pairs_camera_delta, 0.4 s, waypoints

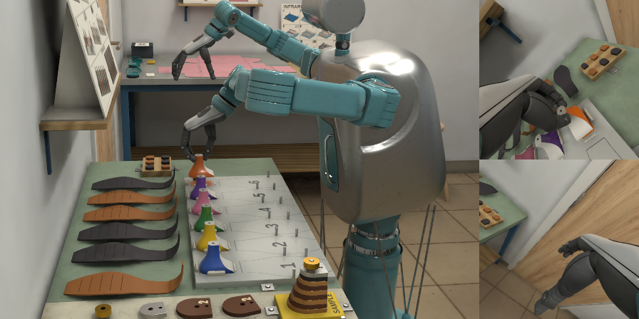R -144 -267 1998, -2 95 32, -99 2 -12, 96, tips 15 -12 123, 24 105 124, 6 106 125. L -105 -10 1612, -2 95 32, 99 -2 12, 14, tips 16 -32 124, 23 -62 125, 7 -61 126. Base. Camera 602, 2 -95 -32

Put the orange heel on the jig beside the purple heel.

R: position x=+0 y=+0 z=+0 index index_x=+0 index_y=+0 index_z=+0 middle middle_x=+0 middle_y=+0 middle_z=+0 | L: position x=+0 y=+5 z=+1 rotation rx=-0.5 ry=+0.4 rz=+0.2 grip=-14 thumb thumb_x=+0 thumb_y=-11 thumb_z=-3 index index_x=+0 index_y=+4 index_z=-1 middle middle_x=+0 middle_y=+6 middle_z=-2 | base forward=+0 left=+0 turn_left=+0.0
